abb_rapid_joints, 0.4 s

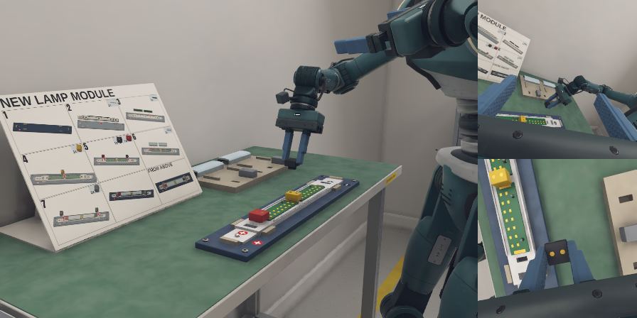R joints 48 46 -69 120 -123 73 8, 396 -101 933, 19 31 -93, 86 -51 0, 29. L joints -7 30 53 134 -61 84 -11, 311 284 1226, 53 -84 -7, -77 -51 38, 110. Torso joints 486. Base. Camera 484 1054 1197, 4 -97 -23, -100 -4 0
T_ROB_R: MoveAbsJ [48.1,45.5,-68.8,119.7,-122.9,73.3,8.5], vmax, fine, tool0;
T_ROB_R: g_MoveTo 28.8;
T_ROB_L: MoveAbsJ [-7.5,30.2,52.6,133.9,-60.9,83.6,-10.7], vmax, fine, tool0;
T_ROB_L: g_MoveTo 110.0;
Set_torso [485.7];
Set_base [0.0,0.0,0.0];

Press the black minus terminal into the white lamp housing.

T_ROB_R: MoveAbsJ [42.2,48.2,-71.6,132.6,-131.8,75.6,18.4], vmax, fine, tool0;
T_ROB_R: g_MoveTo 0.3;
T_ROB_L: MoveAbsJ [-7.5,30.2,52.6,133.9,-61.0,83.6,-10.7], vmax, fine, tool0;
Set_base [0.1,0.2,0.0];
